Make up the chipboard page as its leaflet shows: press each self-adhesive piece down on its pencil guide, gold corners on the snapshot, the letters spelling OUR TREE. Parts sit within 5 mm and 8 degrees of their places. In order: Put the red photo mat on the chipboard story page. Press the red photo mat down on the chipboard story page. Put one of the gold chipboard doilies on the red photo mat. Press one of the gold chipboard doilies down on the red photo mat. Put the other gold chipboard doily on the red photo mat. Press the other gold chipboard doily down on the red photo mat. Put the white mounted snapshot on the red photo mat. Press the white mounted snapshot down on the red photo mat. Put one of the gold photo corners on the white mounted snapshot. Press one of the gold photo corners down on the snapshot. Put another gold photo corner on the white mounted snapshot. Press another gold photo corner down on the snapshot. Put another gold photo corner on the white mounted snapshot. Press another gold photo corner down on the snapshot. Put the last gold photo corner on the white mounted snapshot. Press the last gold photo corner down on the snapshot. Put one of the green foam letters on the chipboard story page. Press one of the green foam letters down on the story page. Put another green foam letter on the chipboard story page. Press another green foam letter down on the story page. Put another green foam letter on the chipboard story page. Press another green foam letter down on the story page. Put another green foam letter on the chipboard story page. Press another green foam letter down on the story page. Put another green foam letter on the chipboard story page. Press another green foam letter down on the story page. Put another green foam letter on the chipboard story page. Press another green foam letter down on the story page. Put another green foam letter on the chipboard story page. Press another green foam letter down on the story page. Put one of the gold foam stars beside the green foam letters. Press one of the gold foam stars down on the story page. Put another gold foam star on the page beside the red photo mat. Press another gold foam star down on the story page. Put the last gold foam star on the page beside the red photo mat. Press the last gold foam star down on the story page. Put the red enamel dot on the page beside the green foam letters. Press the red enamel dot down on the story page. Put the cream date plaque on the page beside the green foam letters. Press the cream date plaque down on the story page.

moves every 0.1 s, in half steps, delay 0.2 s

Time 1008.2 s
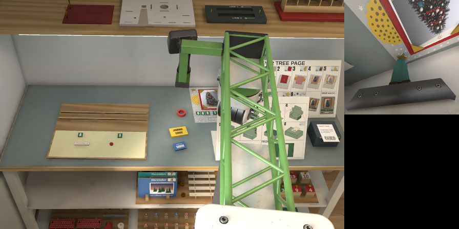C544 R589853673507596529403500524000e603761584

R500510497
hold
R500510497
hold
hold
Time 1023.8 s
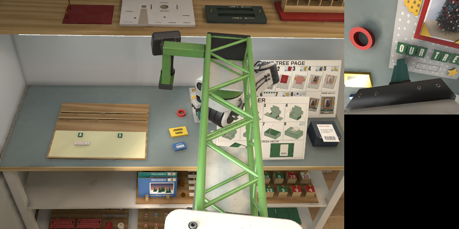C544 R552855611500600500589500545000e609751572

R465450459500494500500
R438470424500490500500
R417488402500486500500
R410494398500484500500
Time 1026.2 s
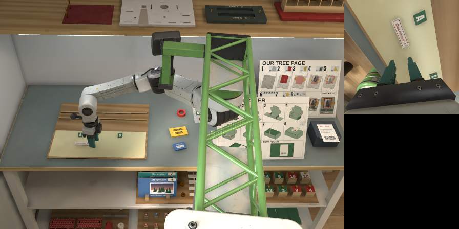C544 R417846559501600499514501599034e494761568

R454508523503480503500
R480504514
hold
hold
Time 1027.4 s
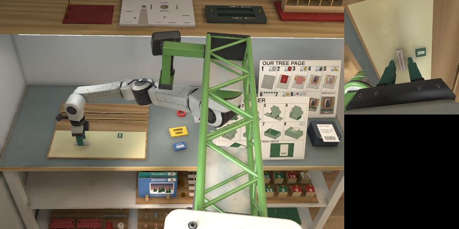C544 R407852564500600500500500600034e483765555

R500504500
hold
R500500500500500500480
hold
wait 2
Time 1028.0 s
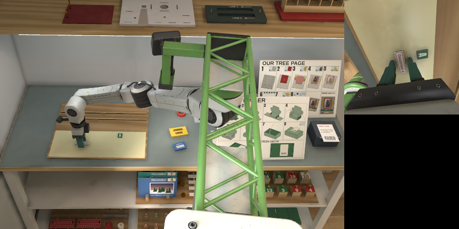C544 R407854564500600500500500600034e483766553

hold
hold
hold
hold
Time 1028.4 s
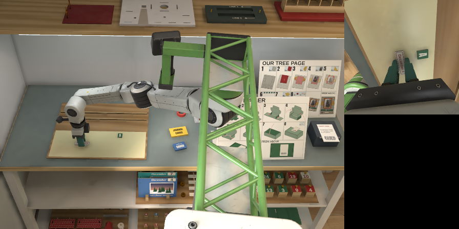C544 R407854564500600500500500600019e483766553

R500480500
R506462500
R536460499
R567474495
R595484495
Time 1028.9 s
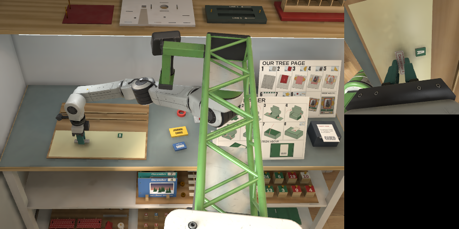C544 R409849564500600501500499600019e487762560

R617492492
R634498494
R639500497
R640500501499498498500e625498557
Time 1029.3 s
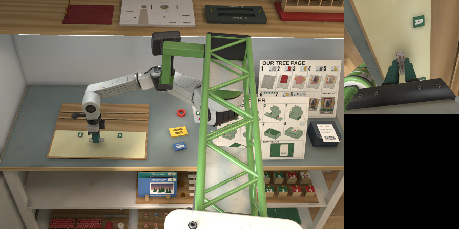C544 R432847562500600501500499600019e508760578

R641500509
R641500514
R639500521
R638500527
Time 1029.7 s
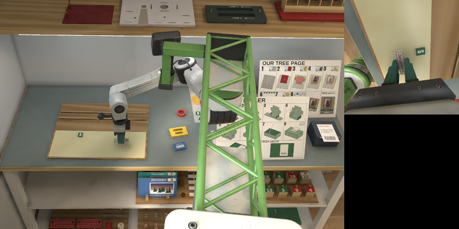C544 R462847564500600501499499600019e535759588

R638500535500498500500
R634500541
R629500550499498498500
R626500558499498498500
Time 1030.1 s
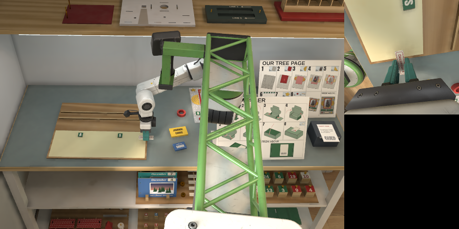C544 R490847570499600501498499600019e563754590

R622500567
R618500573500498500500
R613500580
R611498587
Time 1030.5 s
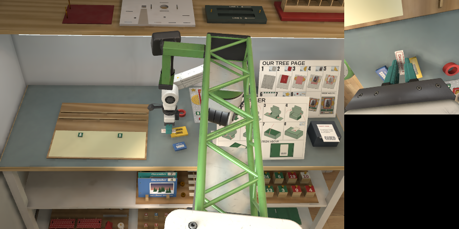C544 R516847584500600500497500600019e587747585

R609498588500498500500
R608500587
R609500585502498499500
R616498572502496499500
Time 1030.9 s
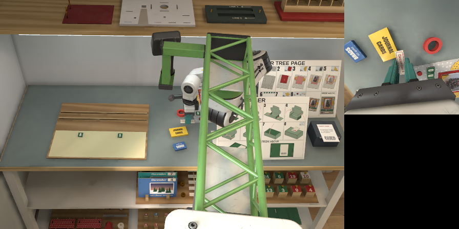C544 R540847602500600500496500600019e603742577

R622498548
R613504525500496500500
R582516507
R546520498
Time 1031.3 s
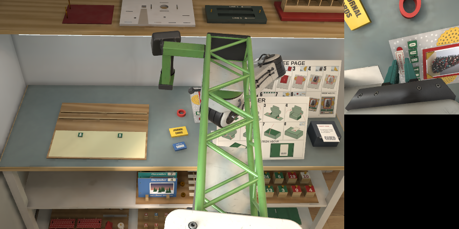C544 R564847612500600500493500600019e615741568

R519512497
hold
hold
hold
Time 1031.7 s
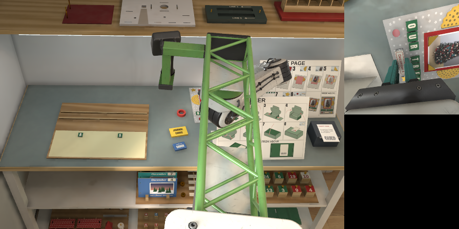C544 R571850612500600500493500600019e618742565

R500514500
R500526500
R500528497
R500520497500500500510
R500512500500500500506
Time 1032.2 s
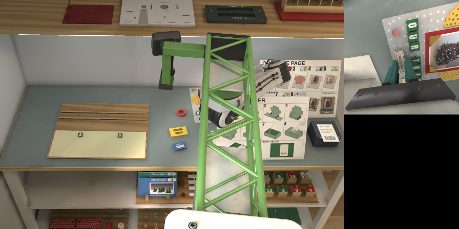C544 R571853612500600500493500600019e617745566

hold
hold
hold
hold
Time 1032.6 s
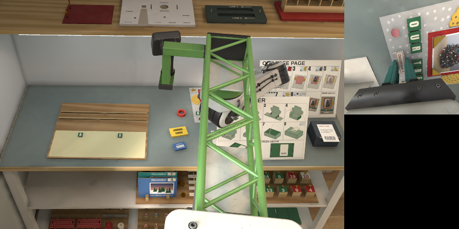C544 R571855612500600500493500600021e617746566

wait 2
R500492500
R500486500500500500487
R500488500
hold
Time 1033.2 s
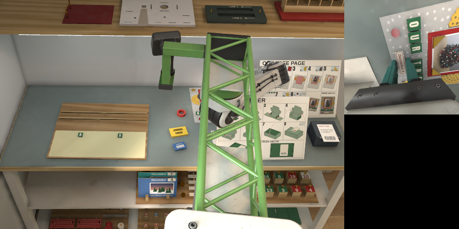C544 R571854612500600500493500600025e617745566

hold
hold
hold
hold
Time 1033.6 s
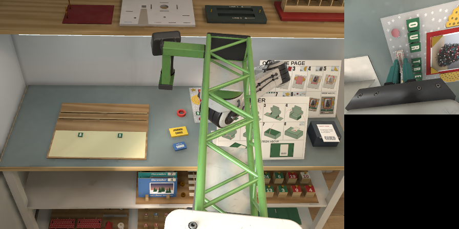C544 R571853612500600500493500600012e617745566

R500508500
R500514500
R499512498
hold
hold
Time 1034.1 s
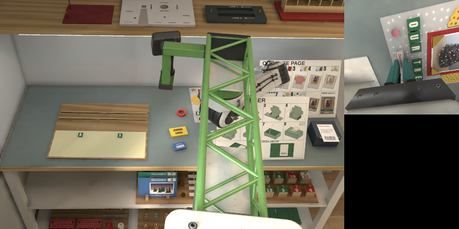C544 R571855612500600500493500600012e617746566

R500482500
R493456501500500500540
R463442505501500502540
R427452507500500500540
R397466487500500500540e457488539
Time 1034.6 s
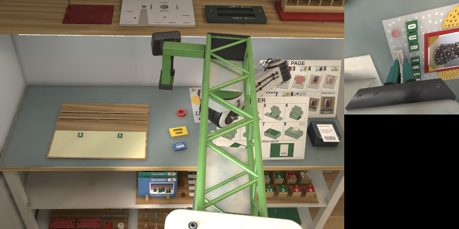C544 R568847613500600500493500600012e617741567

R388476458500500500540
R405476423500500500540
R427466399500500500538
R444452390
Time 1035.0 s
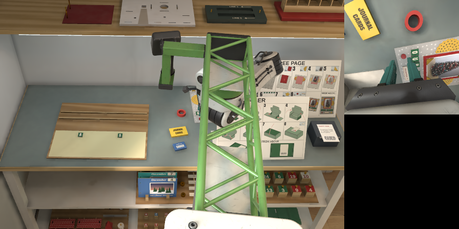C544 R546841605500600500493500600041e608738574

R450444398
R461450420
R473460447
R485478473
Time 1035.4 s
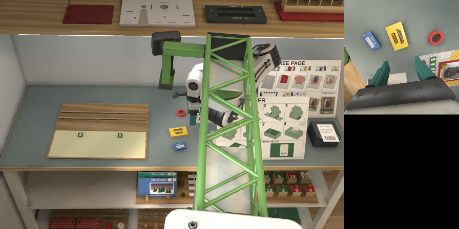C544 R536831584500600501493499600070e606730576

R495492491
hold
R500500500
hold
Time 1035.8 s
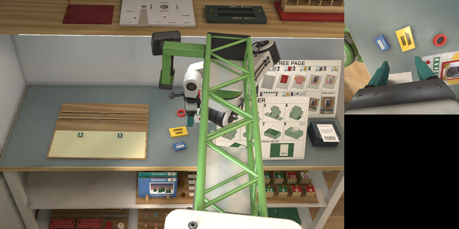C544 R534828581500600500493500600070e605729577

hold
hold
hold
hold
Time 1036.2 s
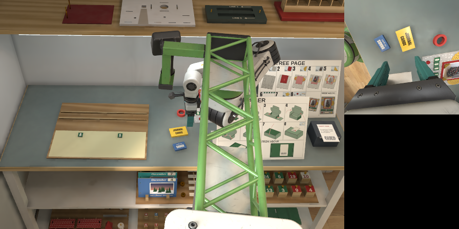C544 R534829581500600500493500600070e605729577

hold
hold
hold
hold
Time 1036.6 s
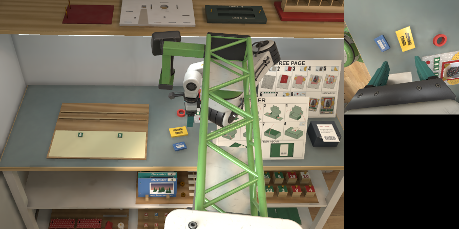C544 R534829581500600500493500600070e605729577

done
